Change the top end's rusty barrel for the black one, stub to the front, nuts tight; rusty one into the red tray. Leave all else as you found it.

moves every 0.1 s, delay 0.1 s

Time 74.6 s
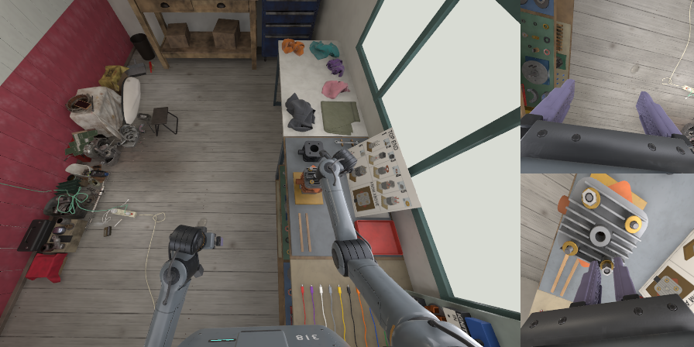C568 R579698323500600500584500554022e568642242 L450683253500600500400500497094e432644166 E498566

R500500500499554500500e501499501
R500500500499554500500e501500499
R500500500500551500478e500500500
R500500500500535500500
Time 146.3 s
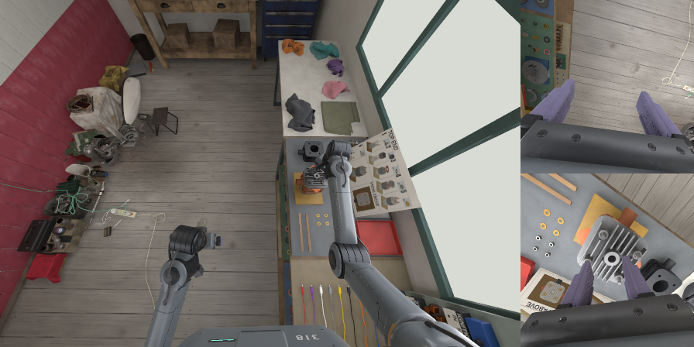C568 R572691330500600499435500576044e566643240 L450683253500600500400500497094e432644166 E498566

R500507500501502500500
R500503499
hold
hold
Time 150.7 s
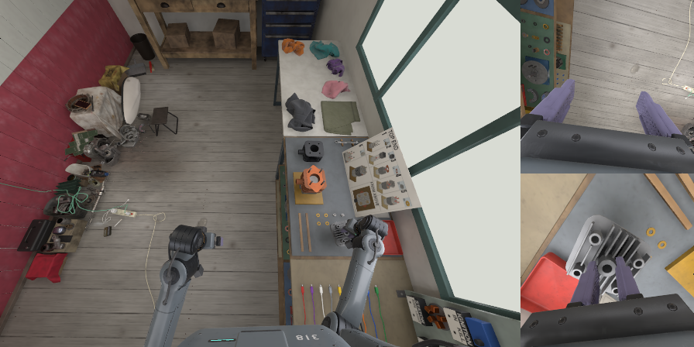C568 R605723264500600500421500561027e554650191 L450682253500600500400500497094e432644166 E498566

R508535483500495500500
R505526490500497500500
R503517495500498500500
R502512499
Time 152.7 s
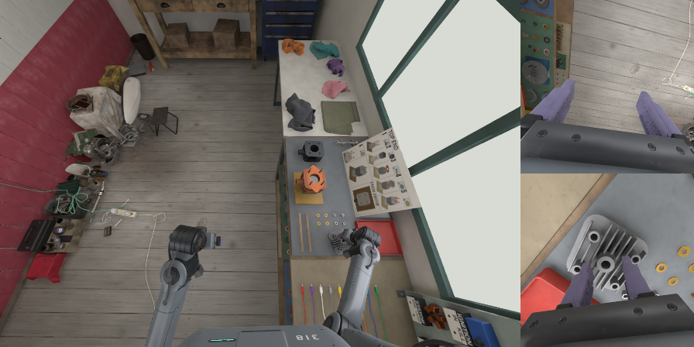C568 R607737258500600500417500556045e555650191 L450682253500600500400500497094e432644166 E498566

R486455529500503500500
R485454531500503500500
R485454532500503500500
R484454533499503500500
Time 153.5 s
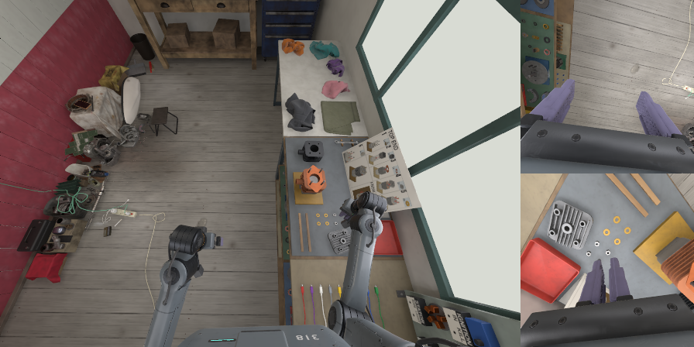C568 R594698284500600500423500563012e562652200 L450682253500600500400500497094e432644166 E498566

R476482549500503500500
R475490551500503501500
R475496552500503501500
R475500551500503500500
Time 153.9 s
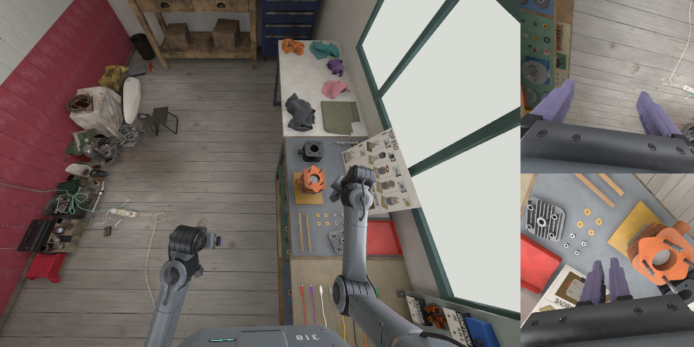C568 R584690305500600500426500567012e568650218 L450682253500600500400500497094e432644166 E498566

R476501548501503500500
R478501542501503500500
R484503531
R491505519
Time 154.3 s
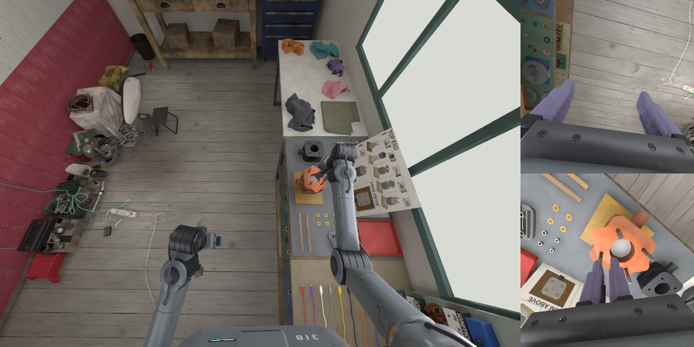C568 R574690326500600499429500571012e567644237 L450682253500600500400500497094e432644166 E498566

R496509508
R498511502
R500508499500501500500
hold
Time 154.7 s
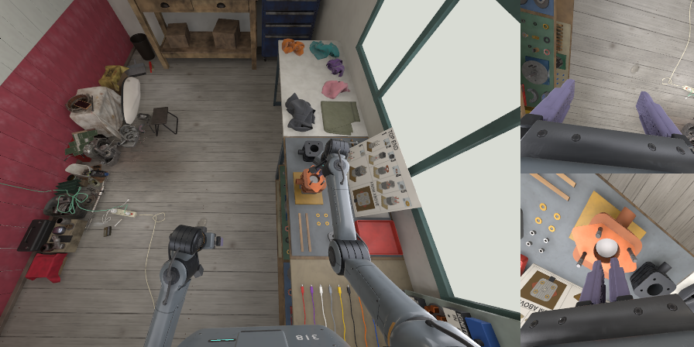C568 R571693332500600500430500571012e565642242 L450682253500600500400500497094e432644166 E498566

hold
R500500500
R500502500
R500509500
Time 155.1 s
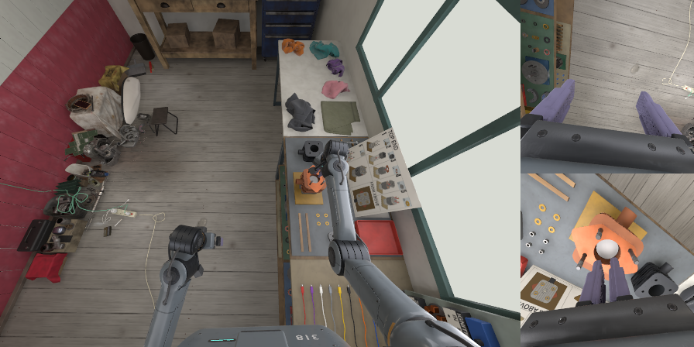C568 R571694331500600500430500572012e565642241 L450682253500600500400500497094e432644166 E498566

R500518500
R500525499500501500500
R499528500
R499526500501501500500
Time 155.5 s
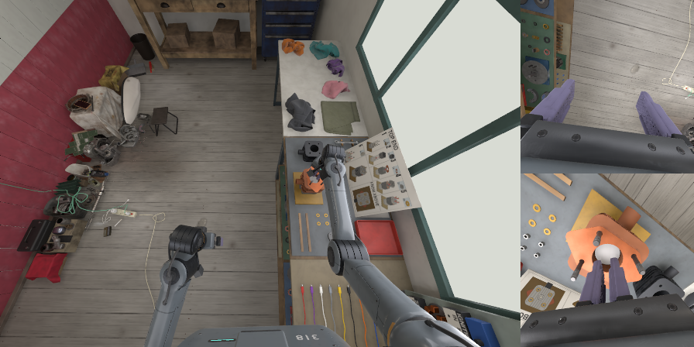C568 R571703331500600499431501572012e565642241 L450682253500600500400500497094e432644166 E498566

R500522500
R500518499
R500514500500500500523
R500508500500499500500
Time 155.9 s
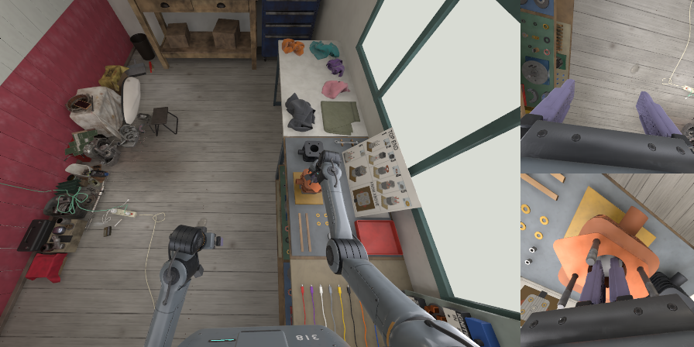C568 R571712331500600500431500573012e564642242 L450682253500600500400500497094e432644166 E498566

R501503500500498500500
hold
hold
R500500500
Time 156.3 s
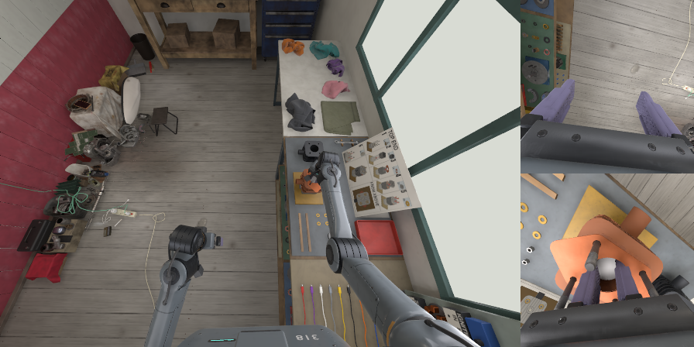C568 R571714331500600500430500571026e564642243 L450682253500600500400500497094e432644166 E498566

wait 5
R500499500
R500491500
R500480500
R500467501
R500460501
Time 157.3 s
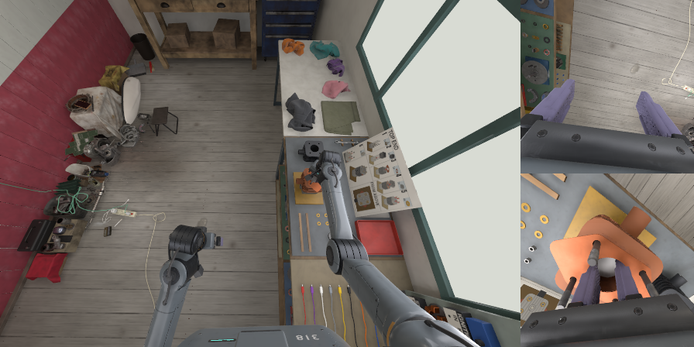C568 R571710331500600500430500571026e564642242 L450682253500600500400500497094e432644166 E498566

R500459501
R500459501
R500459501
R500458501
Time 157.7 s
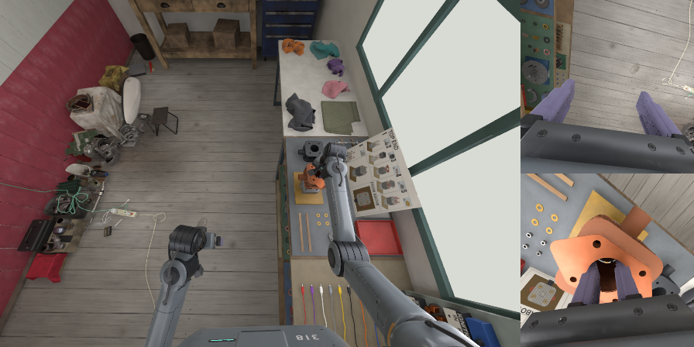C568 R571696331500600500430500572026e565643241 L450682253500600500400500497094e432644166 E498566

R501458501
R501459501
R502462498
R505466493
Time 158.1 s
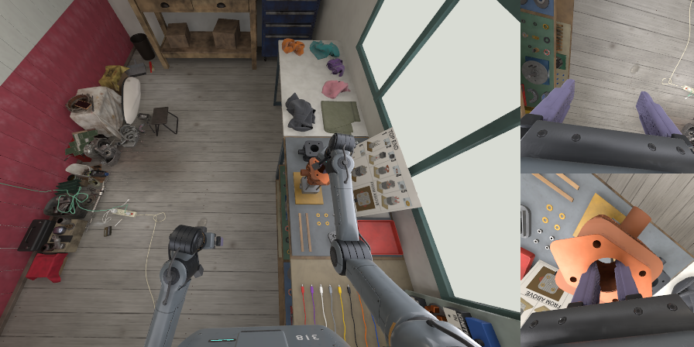C568 R571681331500600500430500572026e567642242 L450682253500600500400500497094e432644166 E498566

R513477479
R522487468e504511475
R526493460
R527493457
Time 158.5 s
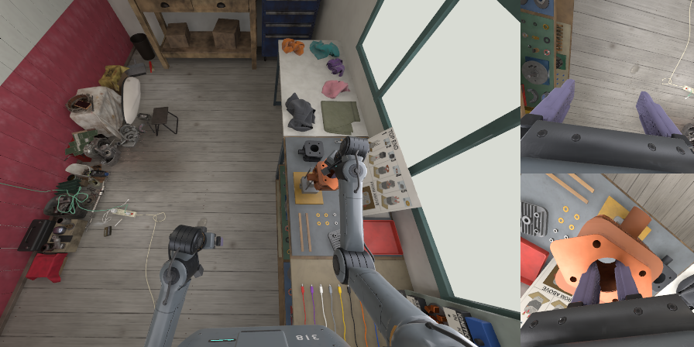C568 R578676319500600500430500571026e569645235 L450682253500600500400500497094e432644166 E498566

R528493457
R530495457
R531501459
R532507462
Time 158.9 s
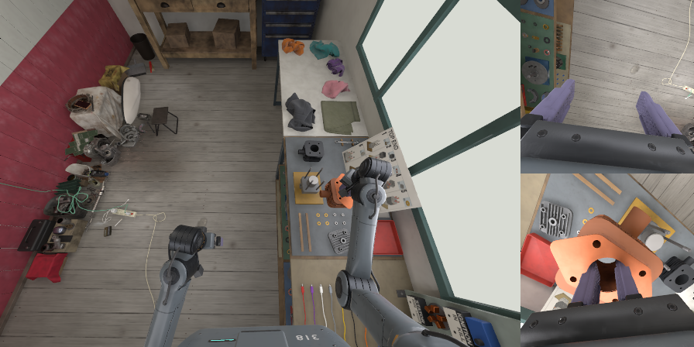C568 R590676300500600500430500571026e570650219 L450682253500600500400500497094e432644166 E498566

R533514467e488503476
R534520471e483502484
R534525475e486501488
R534526475
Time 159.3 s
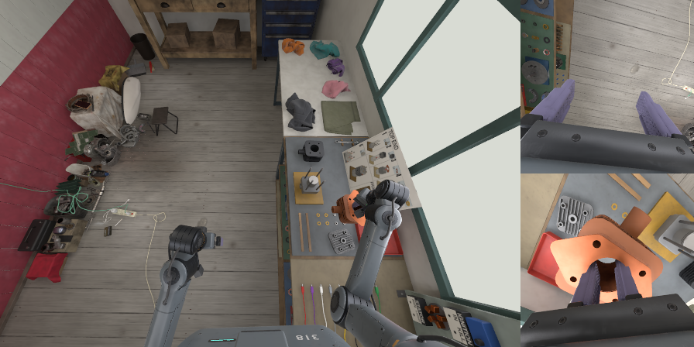C568 R604686285500600500430500571026e565651207 L449682253500600500400500497094e432644166 E498566

R535526476
R535526476
R536525477
R537524478
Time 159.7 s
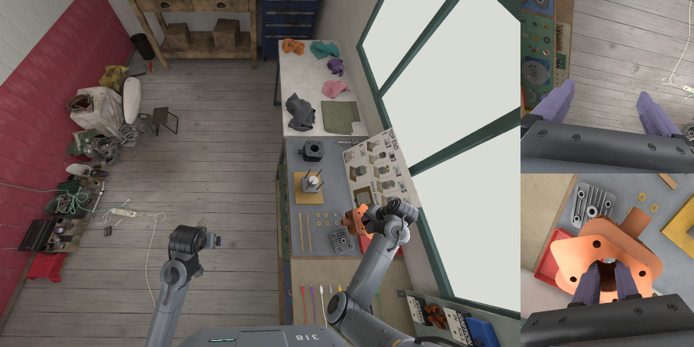C568 R619701273500600500430500571026e562652203 L449682253500600500400500497094e432644166 E498566

R540521481
R543517485
R546513490
R548509493
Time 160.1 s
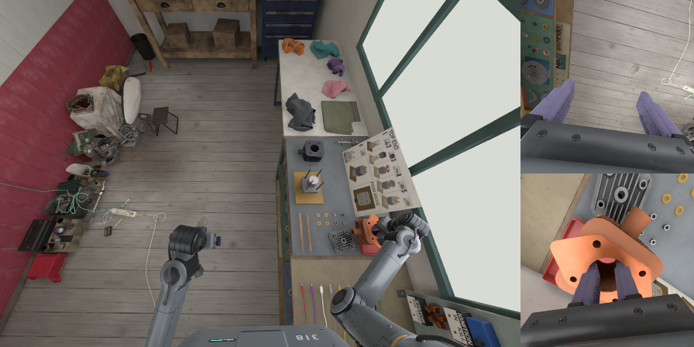C568 R635713265500600500430500571026e566651206 L449682253500600500400500497094e432644166 E498566

R549506496
R547503497
R537499499
R524496500
